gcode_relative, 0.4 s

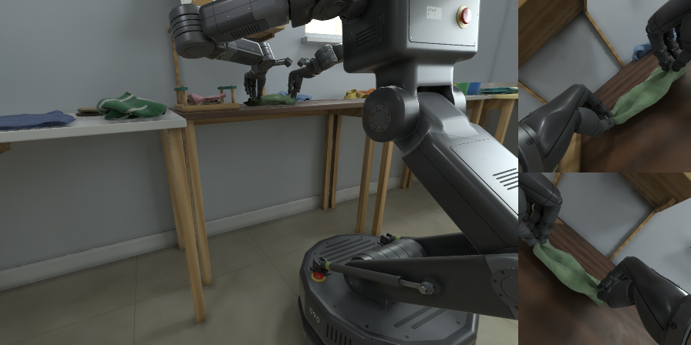R 554 11 829, 43 8 -90, 88 16 44, 0, tips 14 37 125, 20 50 126, 4 51 125, -12 47 122, -28 49 110. L 555 178 829, 43 -10 -90, -88 18 -44, 0, tips 17 -35 125, 21 -50 125, 3 -49 126, -13 -47 122, -27 -49 109. Base. Camera -452 625 848, 87 -38 -32, -41 -91 -3

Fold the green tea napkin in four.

T1 G91 G1 X-21.3 Y0.1 Z-15.6 A0.2 B-1.2 C0.1 S0.0
T2 G91 G1 X-21.1 Y-0.1 Z-15.5 A0.0 B-1.0 C0.0 S0.1
